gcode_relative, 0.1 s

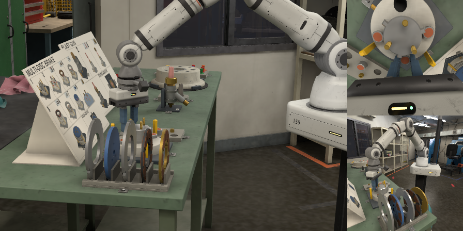R 651 -260 67, 0 -1 -100, 100 7 0, 22. Base. Camera 1468 1197 545, -54 -80 -25, -83 55 2

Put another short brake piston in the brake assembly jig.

G91 G1 X0.0 Y0.2 Z-3.1 A0.0 B0.0 C0.0 S0.0
